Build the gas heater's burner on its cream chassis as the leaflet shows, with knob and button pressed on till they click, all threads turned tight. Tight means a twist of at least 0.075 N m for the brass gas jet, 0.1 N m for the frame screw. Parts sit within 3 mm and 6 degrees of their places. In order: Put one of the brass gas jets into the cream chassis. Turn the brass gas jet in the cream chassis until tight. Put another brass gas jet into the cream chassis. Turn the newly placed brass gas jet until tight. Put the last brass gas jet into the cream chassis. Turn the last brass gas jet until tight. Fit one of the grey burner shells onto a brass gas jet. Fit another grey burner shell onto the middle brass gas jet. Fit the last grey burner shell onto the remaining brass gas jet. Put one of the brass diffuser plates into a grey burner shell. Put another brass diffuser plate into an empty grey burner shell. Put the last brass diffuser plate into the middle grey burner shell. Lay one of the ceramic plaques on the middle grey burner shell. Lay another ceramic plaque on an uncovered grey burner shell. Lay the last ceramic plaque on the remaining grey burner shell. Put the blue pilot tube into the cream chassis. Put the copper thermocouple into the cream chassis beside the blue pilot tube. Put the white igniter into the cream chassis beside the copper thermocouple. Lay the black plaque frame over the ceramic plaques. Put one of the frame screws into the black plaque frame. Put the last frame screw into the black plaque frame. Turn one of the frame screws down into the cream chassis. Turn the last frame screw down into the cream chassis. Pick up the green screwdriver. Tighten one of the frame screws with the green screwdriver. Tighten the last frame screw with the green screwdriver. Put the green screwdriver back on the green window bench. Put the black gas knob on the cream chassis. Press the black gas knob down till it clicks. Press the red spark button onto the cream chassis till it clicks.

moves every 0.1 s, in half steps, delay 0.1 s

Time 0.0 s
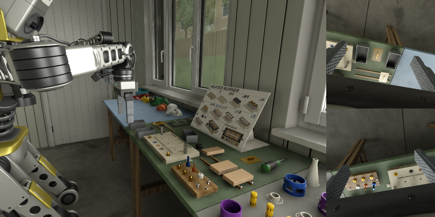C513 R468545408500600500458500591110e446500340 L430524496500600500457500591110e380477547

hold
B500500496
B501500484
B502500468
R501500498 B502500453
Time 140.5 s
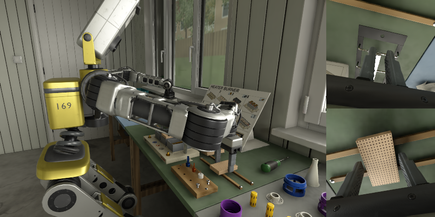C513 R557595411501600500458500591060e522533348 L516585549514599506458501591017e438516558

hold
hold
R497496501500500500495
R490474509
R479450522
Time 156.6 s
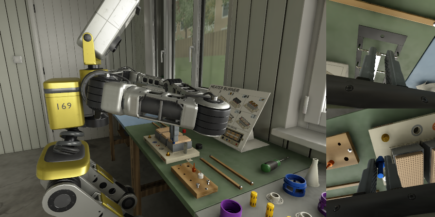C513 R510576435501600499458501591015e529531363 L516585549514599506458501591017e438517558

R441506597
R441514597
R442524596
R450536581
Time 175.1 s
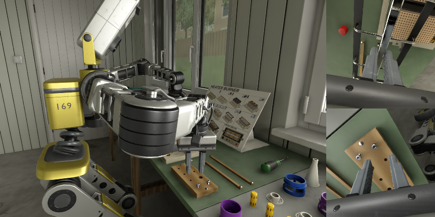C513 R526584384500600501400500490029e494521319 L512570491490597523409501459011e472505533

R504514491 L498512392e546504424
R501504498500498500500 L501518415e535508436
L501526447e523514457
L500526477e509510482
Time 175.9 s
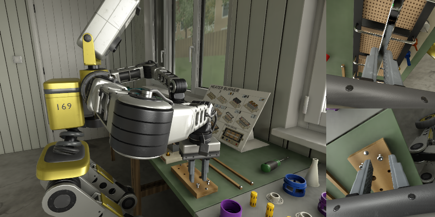C513 R527588381500600500401500483029e492521318 L511576465490597522410501457011e483508515

hold
hold
L499500502
hold
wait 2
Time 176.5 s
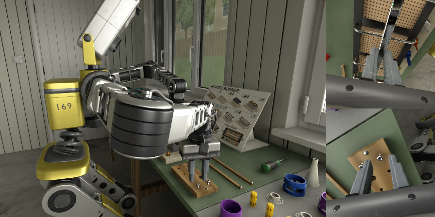C513 R527588381500600500401500483029e492521318 L511576465490597523410501457011e483508515

L500500500
L499502502501502503500
L499504502
L500504500
L500504500
L500502500
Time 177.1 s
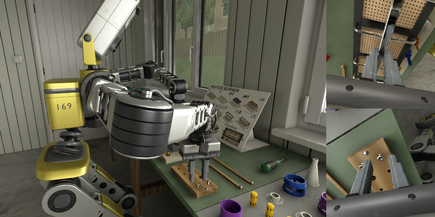C513 R527588381500600500401500483029e492521318 L511577466489597523409500458011e483508515

hold
hold
R500500500500500500488
hold
hold
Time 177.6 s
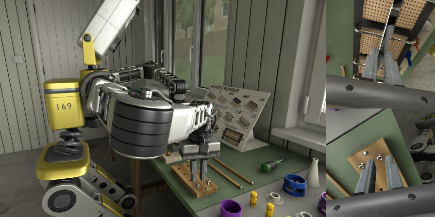C513 R527588381500600500401500483017e492521318 L511577466489597523409500458011e483509515

hold
R500504500
R502512501
R502520501
R502524501
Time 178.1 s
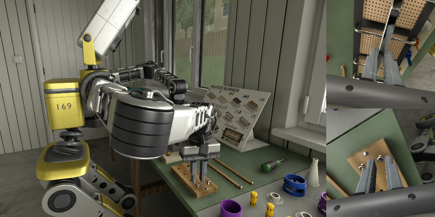C513 R527589381500600500401500483017e493522318 L511577466489597523409500458011e483509515

R500518500
R500508500501500498500
R500502500
hold
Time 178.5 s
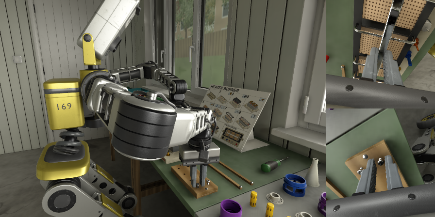C513 R527592381501600501401501483017e493522318 L511577466489597523409500458011e483509515

hold
R500500500500500500483 L500502500502500501525
hold
hold
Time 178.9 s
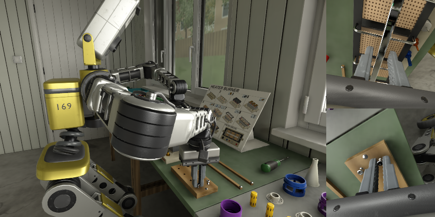C513 R527592381501600501401501483010e493522318 L511577466489597523409500458036e483509515

hold
R500486500500498500500 L500492504500494500500
R500456500500496500500 L502474516498480499500
R495432519500480500500 L505464536497460497500
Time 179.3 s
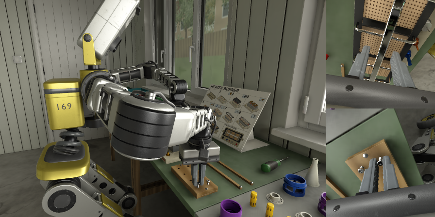C513 R527590381501600501402501482010e493522318 L511576466488597523411500455036e483508515

R487426557499448502500 L506472562495436496500
R480434591497424501500e581510546 L510486581493420495500
R473450610498414499500 L513494589494414493500
R470462617500412500500 L513498589497414492500
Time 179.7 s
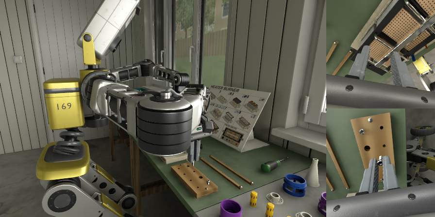C513 R524575394501600500417500444010e501523323 L513571480483598512442500418036e477506526

R470472619501414503500 L515500589498416493500
R471476622500414500500 L517502590498416493500
R471480622500414500500e579498629 L515504589501414492500
R470484623502414501500 L515506589501414492500
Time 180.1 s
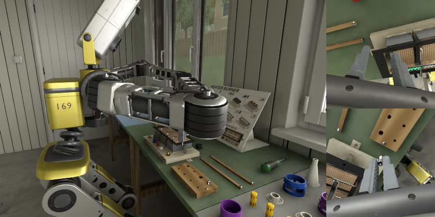C513 R517569420500600500468500405010e522525345 L516571499485599499502500400036e467507539

R470486623502414501500 L517506590503414493500
R470488623502414501500 L516508592505414493500
R470490623500414500500 L516510592505416493500e465496523
R468494623500414500500 L516512592507416494500e474500518
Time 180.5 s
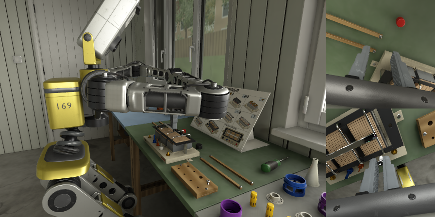C513 R511567446500600499530500405010e533524375 L519573519493600494562500421036e457508547

R470498623502414501500 L518514593508414495500e480504514
R470502623502414501500 L516520587508416497500
R470506623502414501500 L512524580508424497500
R471512620502416501500 L510526564507438498500
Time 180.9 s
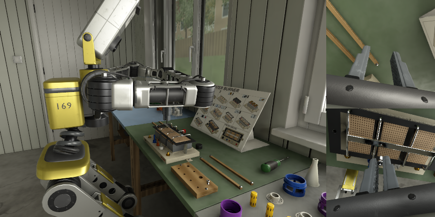C513 R504566472500600499581499442010e531523403 L522576538499600497596500472036e453509550

R476522608503422499500 L508524541504454500500
R481532583503438499500 L503520520503472499500
R491538546502462501500 L502510507503488499500
R498532516502482501500
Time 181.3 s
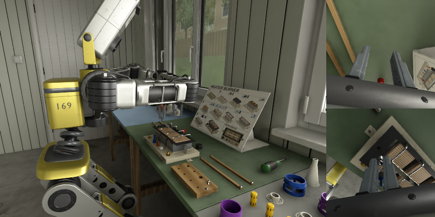C513 R498571492500600499599500489010e522523424 L523581546500600499600500502036e453511550

R503518503
R502506501502498501500
hold
L500500500
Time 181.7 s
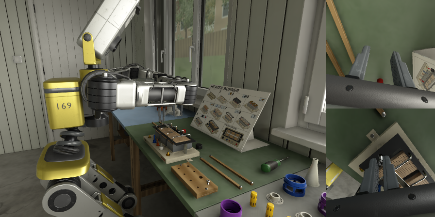C513 R498575493500600500600500495010e521526425 L524581546500600500600500502036e453511550

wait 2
R500504500
R500508500501500503500
R500510500
R500510500
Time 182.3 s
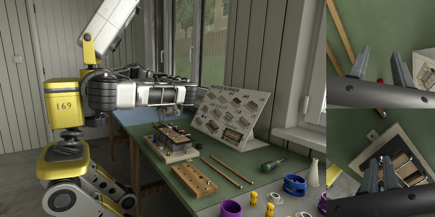C513 R498576493499600500600501495010e521526425 L524581546500600500600500501036e453511550

R498508499e501500496
R500508500e501500496
R500508500e501502498
R500510500e501502498
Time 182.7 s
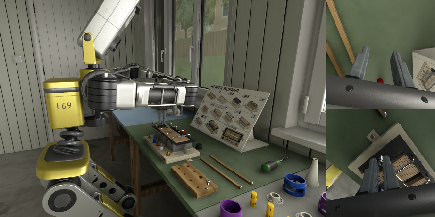C513 R498577493499600500600501495010e521527424 L524581546500600500600500501036e453511550

R500510500
R500510500
R500510500
R500510500
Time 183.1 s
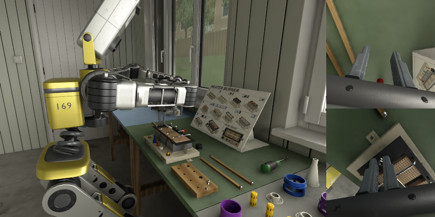C513 R498580493499600500600501495010e521528424 L524581546500600500600500501036e453511550

hold
hold
R500500500500548500500
R500500500500596500500
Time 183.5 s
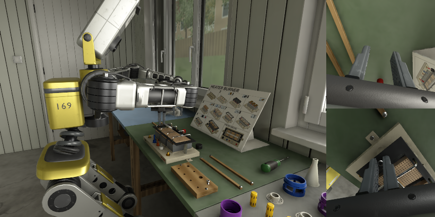C513 R498581493499600500600501495010e521528424 L524581546500600500600500501036e453511550

R500500500500616500500
R502500501499616502500
R502500501499616502500e500504500
R502500501497618501500
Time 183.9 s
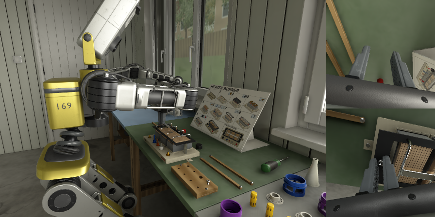C513 R498581493499600501568502427010e521531424 L524581546500600500600500501036e453511550

R502500501497618501500
R502500501497618501500
R503500499498618499500
R503500499498618499500
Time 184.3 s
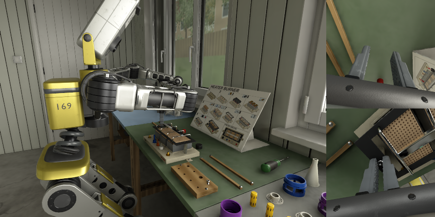C513 R498581493498600501489501401010e521532424 L524581546500600500600500501036e453511550

R503500499497618501500e497508501
R503500499497616501500
R503500499497616501500
R503500499497618501500
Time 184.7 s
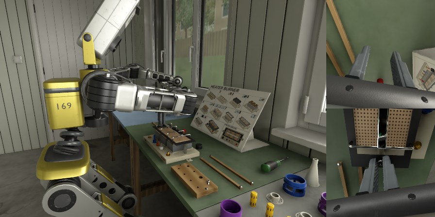C513 R498581493498600501418499443010e520535424 L524581546500600500600500501036e453511550

R503500499497618501500
R501500498497618501500e497508501
R501500498497618501500
R501500498497616501500e501498498
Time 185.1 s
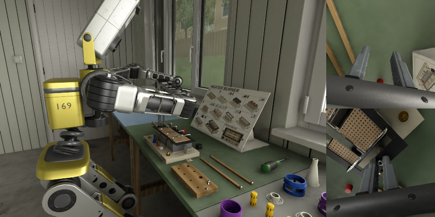C513 R498581493499600501403498526010e519538424 L524581546500600500600500501036e453511550

R501500498497616501500e503492499
R501500498497618501500
R501500498497618501500e500502500
R499500497499618502500e503494499
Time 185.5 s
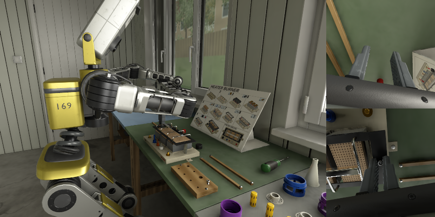C513 R498581493499600501457499590010e519538425 L524581546500600500600500501036e453511550

R499500497499618502500
R499500497497616501500
R500500500497616501500
R500500500497610501500e495512502
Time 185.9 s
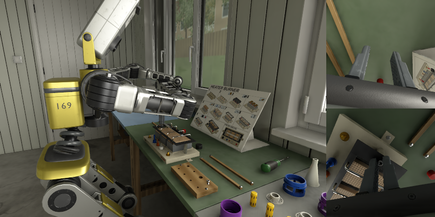C513 R498581493499600501549500587010e518540425 L524581546500600500600500501036e453511550

R500500500499570502500
R500500500499526502500
hold
hold
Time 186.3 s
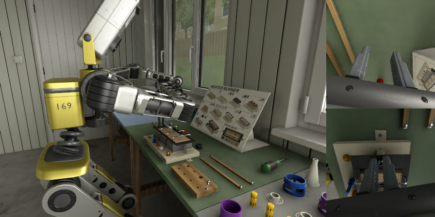C513 R498581493498600501581501559010e518541425 L524581546500600500600500501036e453511550

R500500500500500500510 L500500500500500500481
R500500500500500500508
hold
hold
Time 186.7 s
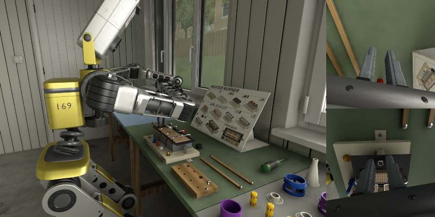C513 R498581493498600501581501559018e518541425 L524581546500600500600500501017e453511550

R500484500
R500458500
R505444481500478500500e524444488
R518448443500442500500e547424449
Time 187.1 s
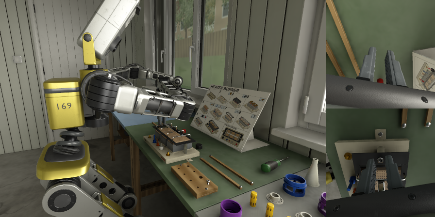C513 R498577493498600501581501559018e518539425 L524581546500600500600500501017e453511550

R532462411498416499500e555426418 L495490490500498500500
R535478398498406499500e546460402 L486472469500494500500
R534490393500404500500e537488397 L471462442500490500500
R536500389500404500500e529500391 L458464413500486500500e478470507
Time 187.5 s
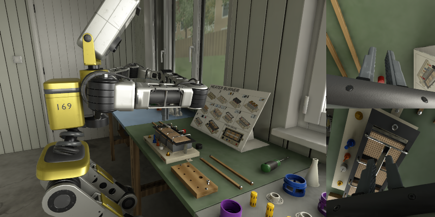C513 R504569478499600500540500592018e528526410 L522579543500600500600500503017e452510551

R538506390498406499500 L448476395499484502500e481472504
R537504392498406499500 L447480388500484500500
R535508391497404501500 L443492386500482500500
R537508392497404501500 L445496387497482501500
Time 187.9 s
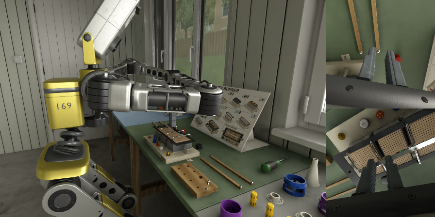C513 R512569455500600500472500596018e533526387 L512573522500600500599500514017e448504552

R537512392498406499500 L445504391497484501500
R536514394500406500500 L451512400499486502500
R536516396500406500500 L463520424499490502500
R536518396498404499500 L479528455500492500500e523500485
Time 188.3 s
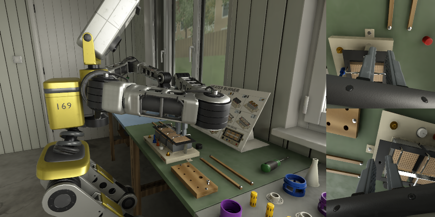C513 R520571432500600500417500556018e529528361 L501573499500600500597500526017e452501549

R536518396498404499500 L491526479e514502492
R536520396500404500500
R537524397500406500500
R535528398498406499500
